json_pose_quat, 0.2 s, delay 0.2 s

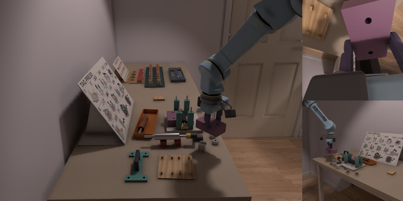R 580 64 129, 2 1 -100, 7 -100 -1, 53. Base. Camera 127 605 529, 76 -51 -41, -57 -82 -3
{"arm": {"position": [0.580, 0.064, 0.129], "rotation": [0.006, -0.999, -0.033, -0.010], "gripper": 0.053}, "base": [0.000, 0.000, 0.000]}

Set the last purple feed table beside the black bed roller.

{"arm": {"position": [0.667, 0.024, 0.170], "rotation": [0.002, -0.994, 0.113, -0.011], "gripper": 0.044}}
